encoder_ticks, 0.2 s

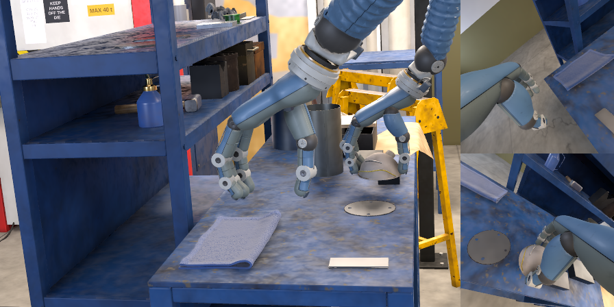R joints 140 18 -32 115 118 -26 -138, 597 -590 76, 0 0 -100, 99 -14 0, 100, tips 27 7 198, 37 136 200, 7 130 199, -22 128 193. L joints 135 21 40 102 89 38 -108, 745 111 226, 0 0 -100, -99 13 0, 80, tips 26 -22 198, 37 -128 200, 7 -128 200, -22 -129 194. Torso joints 327. Camera 480 1440 600, 24 -94 -22, -97 -23 -8
3644,2248,1688,3351,3391,1756,482,100,27,7,198,37,136,200,7,130,199,-22,128,193,3580,2283,2508,3205,3058,2482,820,80,26,-22,198,37,-128,200,7,-128,200,-22,-129,194,327

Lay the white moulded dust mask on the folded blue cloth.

3646,2246,1688,3353,3392,1756,482,86,27,12,198,37,135,200,7,126,199,-22,129,193,3581,2284,2508,3207,3057,2482,821,80,26,-22,198,37,-128,200,7,-128,200,-22,-129,194,327
